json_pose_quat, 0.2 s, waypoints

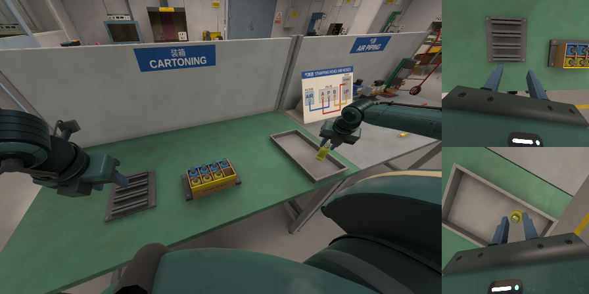R 369 -637 88, 22 -29 -93, -78 -62 0, 29. L 412 136 184, 33 -8 -94, -25 -97 0, 50. Base. Head -23 41. Camera 107 -33 497, 69 -29 -66, -39 -92 0
{"right": {"position": [0.369, -0.637, 0.088], "rotation": [0.081, 0.885, -0.428, 0.166], "gripper": 0.029}, "left": {"position": [0.412, 0.136, 0.184], "rotation": [0.021, 0.977, -0.124, 0.173], "gripper": 0.050}, "base": [0.000, 0.000, 0.000], "head": [-0.399, 0.719]}

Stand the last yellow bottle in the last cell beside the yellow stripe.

{"right": {"gripper": 0.000}, "head": [-0.398, 0.719]}
